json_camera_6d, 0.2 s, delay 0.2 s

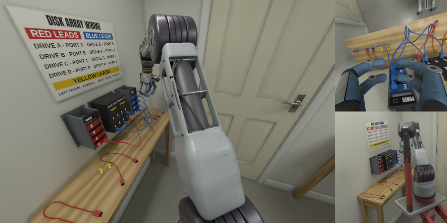R -131 -108 781, -8 83 55, -52 44 -73, 20, tips 19 -18 131, 18 18 131, -18 18 131, -18 -18 130. Base. Camera 1414, 0 -86 -51
{"arm": {"position": [-0.131, -0.108, 0.781], "rotation": [0.848, 0.347, -0.400, -0.524, 0.436, -0.732], "gripper": 0.020, "thumb": [0.019, -0.018, 0.131], "index": [0.018, 0.018, 0.131], "middle": [-0.018, 0.018, 0.131], "ring": [-0.018, -0.018, 0.130]}, "base": [0.000, 0.000, 0.000]}

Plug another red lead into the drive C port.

{"arm": {"position": [-0.095, -0.065, 0.708], "rotation": [0.366, 0.549, -0.752, -0.930, 0.190, -0.315], "gripper": 0.020, "thumb": [0.018, -0.018, 0.130], "index": [0.018, 0.018, 0.131], "middle": [-0.018, 0.018, 0.131], "ring": [-0.018, -0.018, 0.130]}, "base": [0.000, 0.000, 0.000]}
